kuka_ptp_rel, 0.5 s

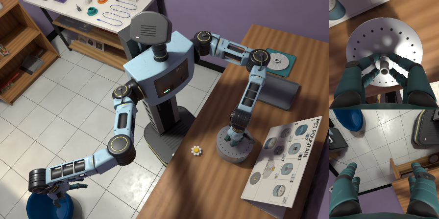R joints 101 26 81 85 80 95 -22, 216 -671 226, 0 0 -100, 0 100 0, 112, tips 19 -66 131, 19 66 131, -19 66 131, -19 -66 131. L joints 84 30 -90 96 -96 87 -23, 473 81 106, 0 0 -100, 1 -100 0, 16, tips 19 17 130, 19 -16 130, -19 -16 130, -19 16 130. Torso joints 602. Base. Camera 712 -353 1201, -48 22 -85, 60 78 -14

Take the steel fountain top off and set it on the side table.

R: PTP_REL {A1 0.02, A2 -0.05, A3 -0.04, A4 0.11, A5 -0.01, A6 0.01, A7 -0.06}
L: PTP_REL {A1 4.51, A2 3.14, A3 3.71, A4 3.99, A5 4.73, A6 5.49, A7 0.66}
L: GRIP(1.5)
L: SET_index({index_x 0.0, index_y 1.9, index_z -0.1})
L: SET_middle({middle_x 0.0, middle_y 1.8, middle_z -0.9})
L: SET_ring({ring_x 0.0, ring_y -1.7, ring_z -0.1})
